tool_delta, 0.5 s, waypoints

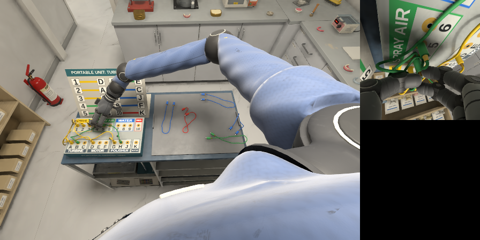R -473 802 473, -64 66 -39, 27 -29 -92, 0, tips 0 -9 160, 15 12 161, -15 5 161. Base. Head -25 58. Camera 899, 0 85 52, 100 0 0

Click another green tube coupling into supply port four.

R507495499500501500501t500513491i500489494m500488493 B500500500 E501500
